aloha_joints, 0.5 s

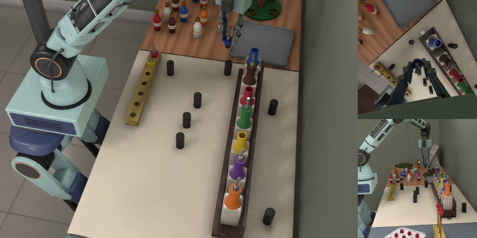R joints -1 39 50 85 -30 70 -13, 476 301 1009, -1 0 -100, 93 -38 -1, 30. Torso joints 339. Base. Camera 541 -785 1903, -13 62 -77, 98 21 0
[-0.019, 0.678, 0.873, 1.491, -0.523, 1.230, -0.223, 0.21, 0.339, 0.000, 0.000, 0.000]

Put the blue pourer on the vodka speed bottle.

[-0.130, 0.855, 0.800, 1.083, -0.575, 1.415, -0.359, 0.00, 0.339, 0.000, 0.000, 0.000]
